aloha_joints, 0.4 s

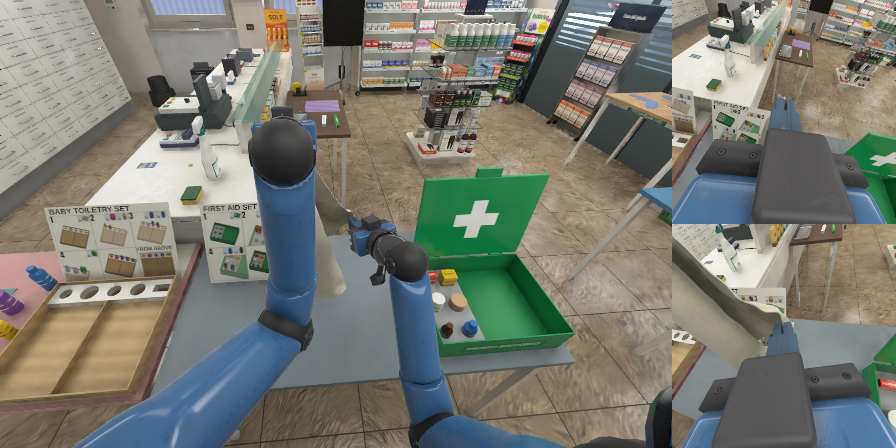R joints -10 13 130 9 -75 -6, 610 -92 1181, 88 30 -37, 32 -95 0, 2. L joints -29 51 123 -33 -103 3, 618 48 1427, 95 7 -30, 7 -100 -1, 2. Torso joints 717. Base. Camera 113 -7 1649, 73 -6 -68, -8 -100 0
[-0.513, 0.891, 2.151, -0.572, -1.792, 0.048, 0.02, -0.167, 0.221, 2.264, 0.159, -1.303, -0.101, 0.02, 0.717, 0.000, 0.000, 0.000]

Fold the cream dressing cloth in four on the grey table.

[-0.244, 0.786, 2.200, -0.167, -1.758, 0.024, 0.02, -0.163, 0.438, 2.202, -0.004, -1.504, 0.004, 0.00, 0.717, 0.000, 0.000, 0.000]
